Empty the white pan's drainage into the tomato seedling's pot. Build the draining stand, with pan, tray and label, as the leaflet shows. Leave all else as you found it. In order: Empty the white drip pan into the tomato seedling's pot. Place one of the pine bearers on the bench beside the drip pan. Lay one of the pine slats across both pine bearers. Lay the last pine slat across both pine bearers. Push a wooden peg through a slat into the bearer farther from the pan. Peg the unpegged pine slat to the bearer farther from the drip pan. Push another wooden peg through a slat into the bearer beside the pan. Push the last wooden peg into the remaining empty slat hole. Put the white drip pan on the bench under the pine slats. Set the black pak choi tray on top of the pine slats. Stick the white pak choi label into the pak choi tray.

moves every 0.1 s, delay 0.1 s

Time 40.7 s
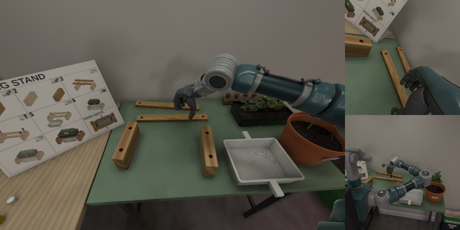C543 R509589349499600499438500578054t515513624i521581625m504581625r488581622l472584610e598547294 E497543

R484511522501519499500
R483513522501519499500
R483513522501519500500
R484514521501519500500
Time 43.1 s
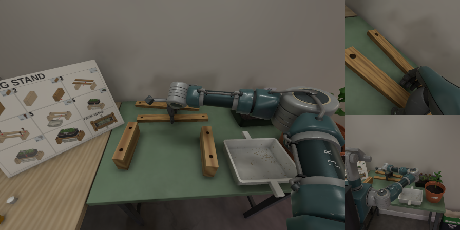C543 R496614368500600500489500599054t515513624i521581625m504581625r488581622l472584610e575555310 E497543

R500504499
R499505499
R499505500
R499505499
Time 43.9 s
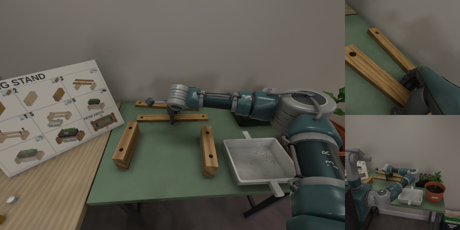C543 R496616369500600500489500599054t515513624i521581625m504581625r488581622l472584610e575556311 E497543

hold
hold
hold
R500498498
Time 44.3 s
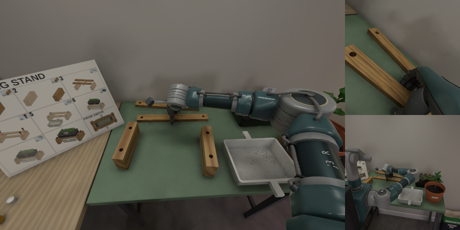C543 R496616369500600500489500599054t515513624i521581625m504581625r488581622l472584610e575556310 E497543

R500497498
hold
hold
hold
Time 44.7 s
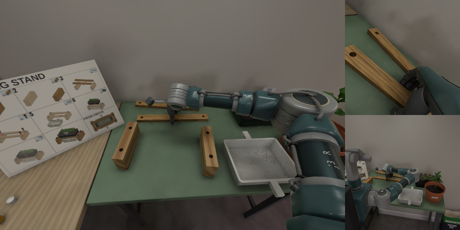C543 R496615368500600500489500599054t515513624i521581625m504581625r488581622l472584610e575556310 E497543

hold
hold
R499500500
hold
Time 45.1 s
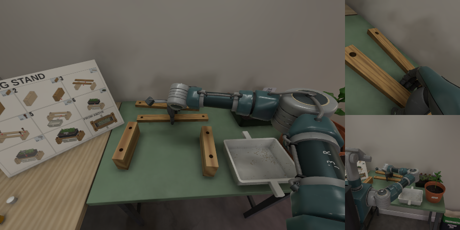C543 R496615368500600500489500599054t515513624i521581625m504581625r488581622l472584610e575556310 E497543

hold
hold
R499499499t500506500i500494500m500495500r500494500l500496500
Rt500511500i500489500m500489500r500489500l500490500
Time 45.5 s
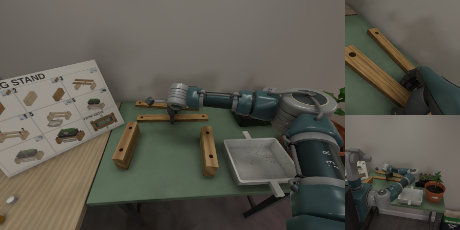C543 R496615369500600500489500599054t515513624i521581625m504581625r488581622l472584610e575556310 E497543

Rt500512500i500488500m500488500r500488500l500490500
Rt500501500i500499500m501500500r500495500
Rt500506499i500497499m500501500r500498500l500496500
Rt501515496i500493498m500499499
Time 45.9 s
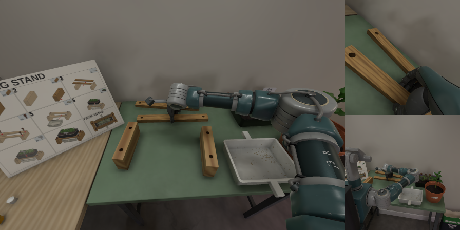C543 R496615369500600500489500599036t515521625i521572626m504572625r488570622l472573610e575556310 E497543

Rt501520495i500490498m500495499
Ri499490498r500496499
Rt501519495i499486497m500494499l500497500
hold
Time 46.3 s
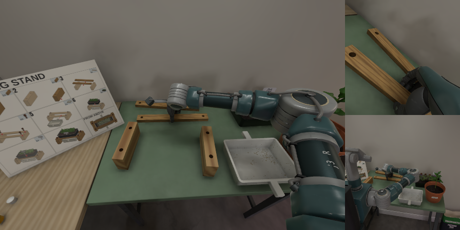C543 R496615369500600500489500599033t515524624i521572625m504572625r488571622l472571610e575556310 E497543

hold
hold
R499489499
R499477499
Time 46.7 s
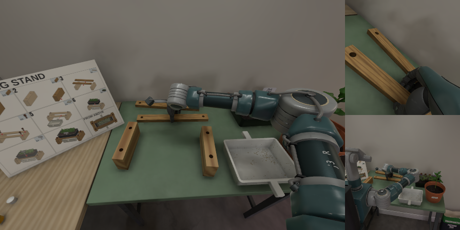C543 R496615369500600500489500599033t515523624i521572625m504571625r487570622l472568610e575556310 E497543

R499463499
R499455499e500477498
R499451497
R498452493
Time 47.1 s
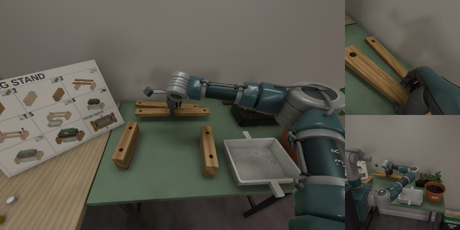C543 R496603368500600500489500599033t515523624i521572625m504571625r487569622l472568610e575550310 E497543

R496463477500502499500
R494475459500504500500
R492488446500505500500e505488495
R491496443500505500500e503488496
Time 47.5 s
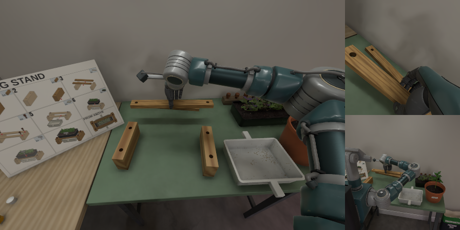C543 R495587360500600500491500600033t515523624i521572625m504571625r487569622l472568610e576542308 E497543

R491505445500504500500
R492512451500504500500
R495519467
R497522483
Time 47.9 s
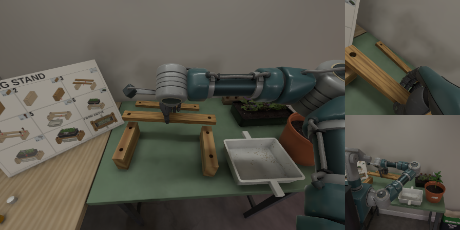C543 R493588339500600501498499600033t515523624i521572625m504571625r487569622l472568610e577539307 E497543

R498516494
R499506498
hold
hold
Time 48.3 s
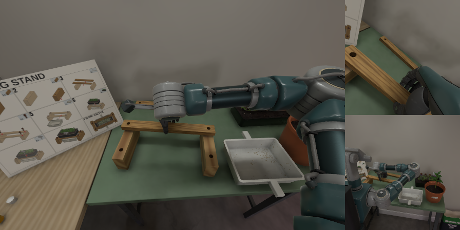C543 R492595334500600500499499600033t515523624i521572625m504571625r487569622l472568610e576542308 E497543

R499501500499501499500
R499503500
R499504500499501499500
R499504499
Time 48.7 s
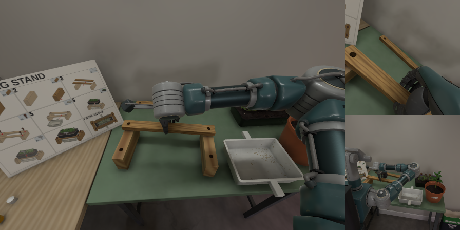C543 R492595335500600499499501600033t515523624i521572625m504571625r487569622l472568610e575543309 E497543

hold
R499501499
hold
hold
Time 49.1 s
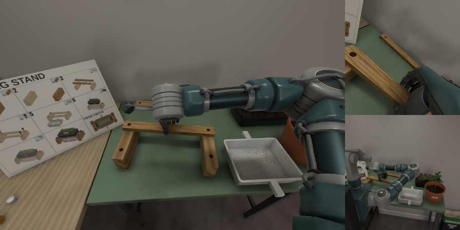C543 R492597335501600499500501600033t515523624i521572625m504571625r487569622l472568610e575543309 E497543

hold
R499500499
hold
hold
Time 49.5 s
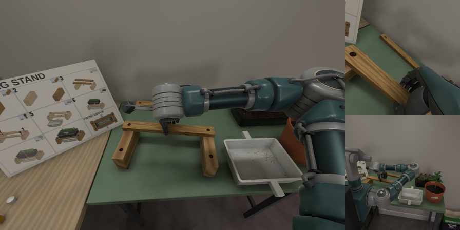C543 R492597335501600499500501600033t515523624i521572625m504571625r487569622l472568610e575543309 E497543

R499499499t500519495
R500497499
hold
R500498499500499499500
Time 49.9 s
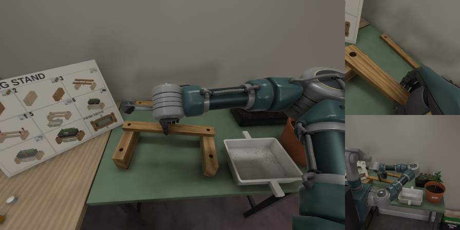C543 R492597335501600499500501600033t515523624i521572625m504571625r487569622l472568610e575543309 E497543

hold
hold
R499501499
R499502499
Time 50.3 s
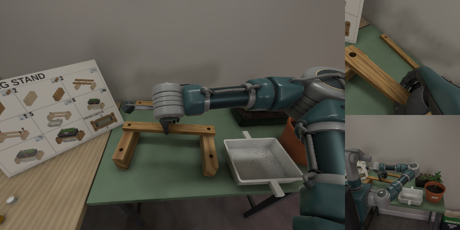C543 R493596335502600499499501600033t515523624i521572625m504571625r487569622l472568610e575543309 E497543

hold
hold
Rt500515497i500491499m500496499
Rt500505499i500497499m500499499r500499500
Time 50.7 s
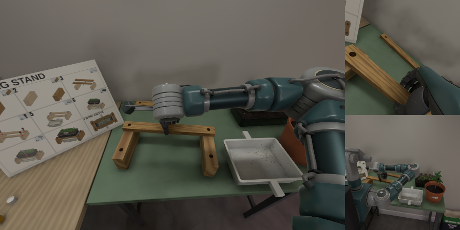C543 R493597335502600499499501600033t515523624i521571625m504571625r487569622l472568610e575543309 E497543

R499499499t500499500i500501500m500501500r500501500l500501500
Rt500499500m500502500r500502500l500502500
Rt500499500i500502500m500502500r500502500l500503500
Rt500498500i500502500m500503500r500503500l500503500
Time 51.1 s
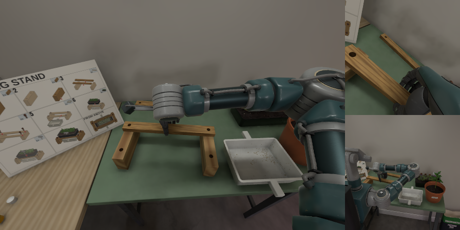C543 R492597335502600499499501600037t515521624i521573625m504572625r487571622l472569610e575543309 E497543

Rt500495500i500505500m500505500r500507500l500507500
Rt500495500i500504500l500510500
hold
R499495499t500497500i500503500m500503500r500504500l501506499
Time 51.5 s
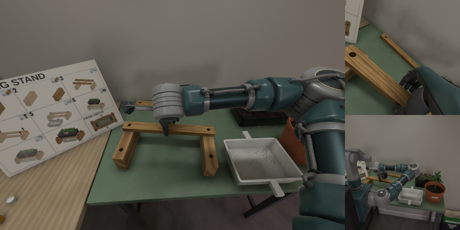C543 R492597335502600499499501600045t515517624i521577625m504577625r487577622l472577610e575543309 E497543

R499485500t500496500i500503500m500504500r500504500l501504499e503489497
R499479509501500500500i500503500
R498480525
R497489541500501500500
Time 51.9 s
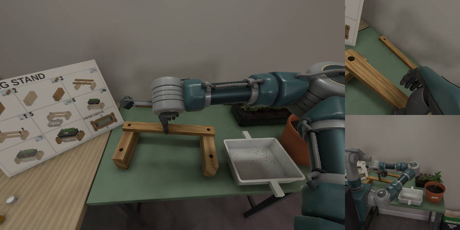C543 R492592336502600499499501600053t515513624i521580625m504581625r487581622l473583609e575540308 E497543

R496501552
R495510556501501500500e487510508
R495513557501501500500e483509509
R495513556501501500500
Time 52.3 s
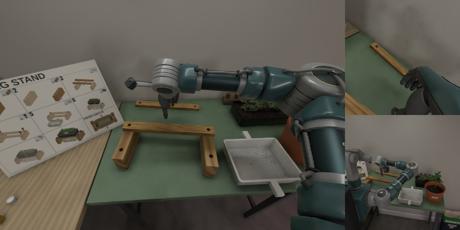C543 R491591356501600499500501600054t515512624i521581625m504581625r487582622l473584609e571542310 E497543

R496513557501501501500
R496514556502502501500
R496516555e469514511
R495519544
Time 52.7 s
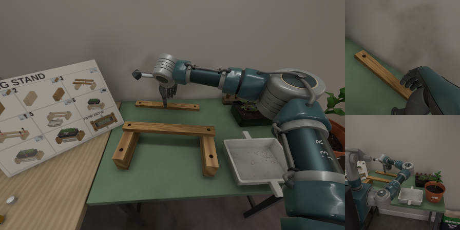C543 R489596379500600499502501600054t515512624i521581625m504581625r487582622l473584609e562547314 E497543

R497522526
R498520510
R499511502
hold
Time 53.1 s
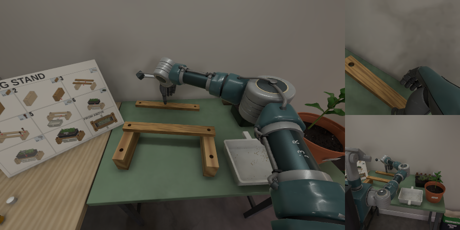C543 R488604392500600500502500600054t515512624i521581625m504581625r487582622l473584609e554552316 E497543

hold
hold
R500506500
R500512501500499500500
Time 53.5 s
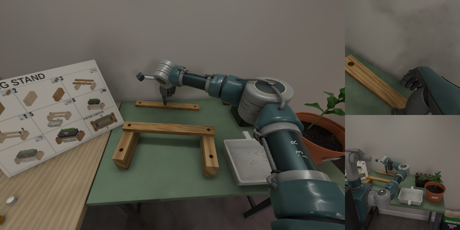C543 R488605393500600500502500600054t515512624i521581625m504581625r487582622l473584609e554553317 E497543

R500517500
R499517500
R499516499
R499514499
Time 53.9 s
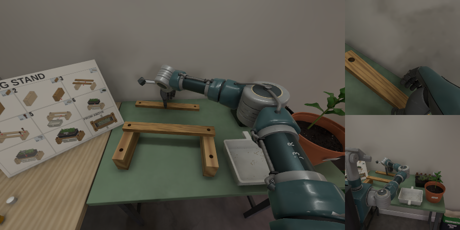C543 R488611393500600500502500600054t515512624i521581625m504581625r487582622l473584609e554556317 E497543

R499509498
hold
hold
hold
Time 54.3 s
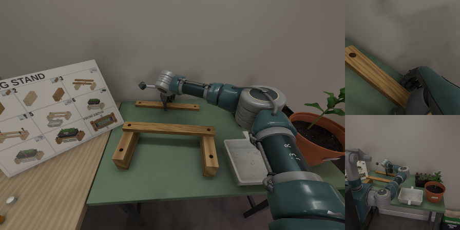C543 R488615393500600500502500600054t515512624i521581625m504581625r487582622l473584609e554558317 E497543

Rt500507500i500494500m500495500r500494500l500493500
Rt500512500i500489500m500489500r500489500l500487500
Rt500512500i500488500m500488500r500488500l500487500
Rt500501500i500499500m501500500r500495500l500496500
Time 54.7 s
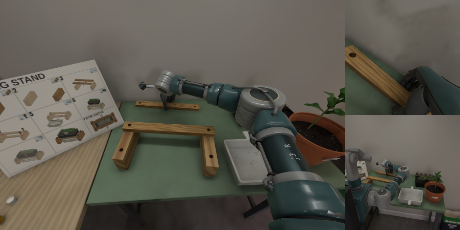C543 R488615393500600500502500600043t515518624i521576625m504576625r487576622l473577609e554558317 E497543

Rt501507498i500497499m500501499r500497500l500499500
Rt501515496i500493498m500499499
Rt502520495i500490498m500495499
Ri500489498r501496499
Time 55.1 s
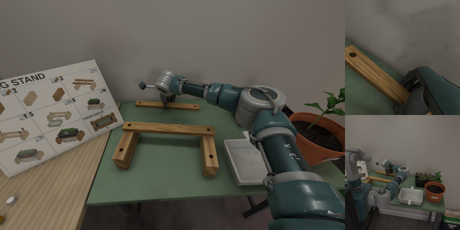C543 R488615393500600500502500600035t515523624i521573625m504573624r487570622l473571609e554558317 E497543

Rt501518495i500487497m500495499r501495499l500498500
Rt501519495
hold
hold
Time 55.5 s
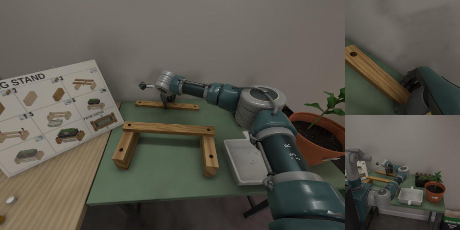C543 R488615393500600500502500600033t516524624i521572625m504571625r488570622l473570609e554558317 E497543

R499489498
R499479495e501488500
R499468486e509480497
R500464475e514479496
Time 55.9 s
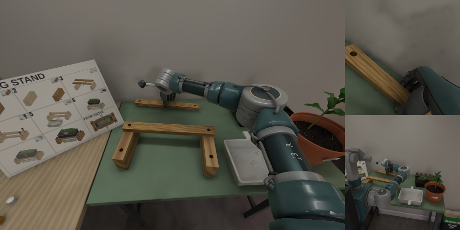C543 R488612392500600500502500600033t516524624i521572625m504571624r488569622l473569609e554556317 E497543

R500465462500499499500e521481493
R500469453e522481492
R500472448e522482491
R500473448e519483491
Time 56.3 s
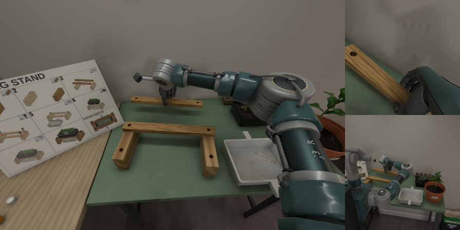C543 R489598379501600501501499600033t516524624i521572625m504571624r488569622l473569609e562547314 E497543

R499475447499499500500e517484491
R499479446e516485491
R499482444e513487492
R499487443499499500500e510489493
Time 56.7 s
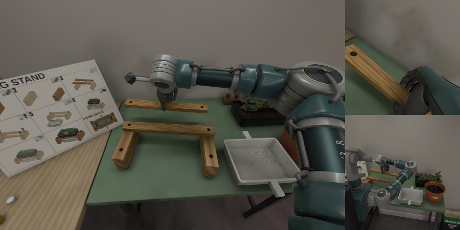C543 R489588357500600501500499600033t516524624i521572625m504571624r488569622l473569609e570540311 E497543

R499492442e508490494
R499496441
R500500441
R499503442499499500500t500519495m501496499
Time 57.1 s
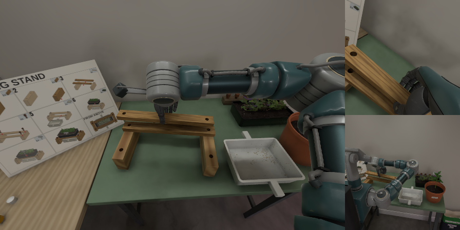C543 R490585334500600501499499600033t516524624i521572625m504571624r488569622l473569609e573536308 E497543

R499509446e493496502
R499515453e490498504
R499520469
R499522485
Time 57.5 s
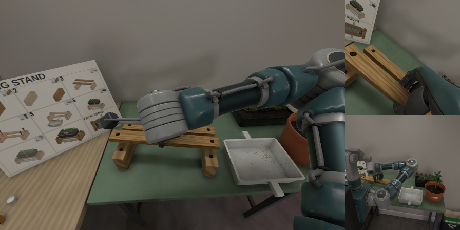C543 R490589313500600501498499600033t516524624i521572625m505571624r488569622l473569609e570535309 E497543

R499515495
hold
hold
hold
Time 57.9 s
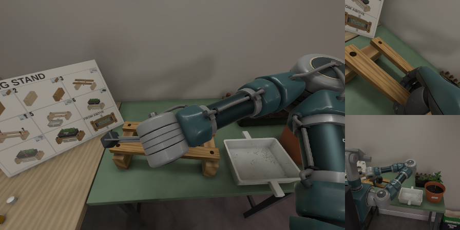C543 R490595309500600500498500600033t516524624i521572625m505571624r488569622l473569609e568537310 E497543

R499500500
R499502501499500499500
R500504501499500498500
R499505500
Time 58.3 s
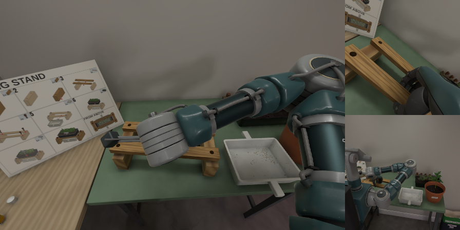C543 R490595310501600500498500600033t516524624i521572625m505571624r488569622l473569609e568538311 E497543

R499503499
hold
hold
hold
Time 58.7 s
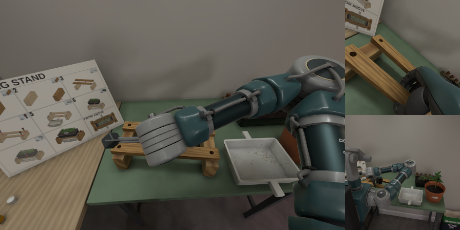C543 R490596310502600499498501600033t516524624i521572625m505571624r488569622l473569609e568538311 E497543

R499500499
hold
hold
R499500499
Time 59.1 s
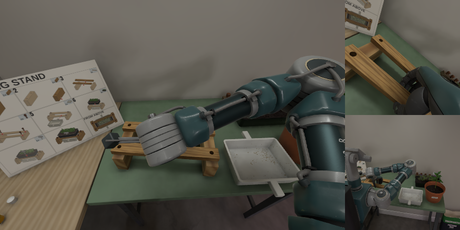C543 R490597310502600499498501600033t516524624i521572625m505571624r488569622l473569609e568539311 E497543

hold
hold
hold
R499500499
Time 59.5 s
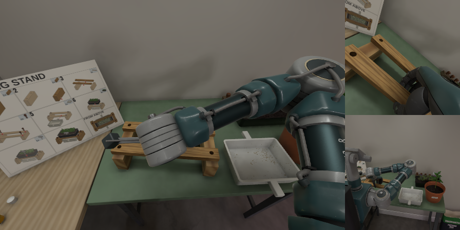C543 R490597310502600499498501600033t516524624i521572625m505571624r488569622l473569609e568539311 E497543

hold
hold
hold
R499500499
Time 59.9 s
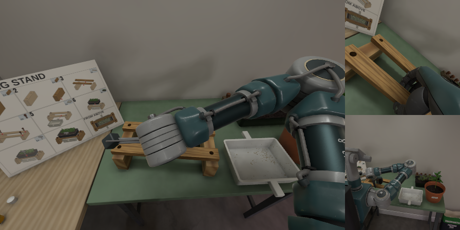C543 R490597310502600499498501600033t516524624i521572625m505571625r488569622l473569609e568539311 E497543

R499501499
hold
hold
R500499499
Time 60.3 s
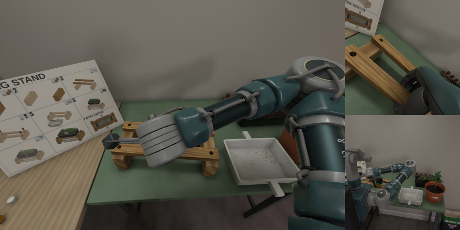C543 R490597310502600499498501600033t516524624i521572625m505571624r488569622l473569609e568539311 E497543

R500498499
R500497499500501500500
R501497499
hold
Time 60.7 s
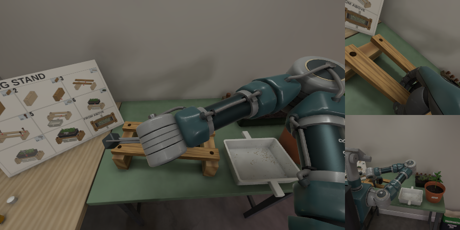C543 R491597310502600499499501600033t516524624i521572625m505571624r488569622l473569609e568539311 E497543

R500500499i499489498m500495499r500495498
R499502499
R499503499
hold
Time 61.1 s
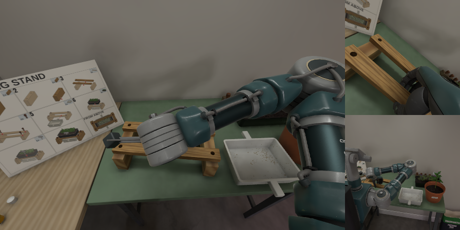C543 R491597310502600499499501600033t516523624i521572625m504571625r488569621l473569609e568539311 E497543

hold
R499499499t499519496r500497499
R499498500
R498497500
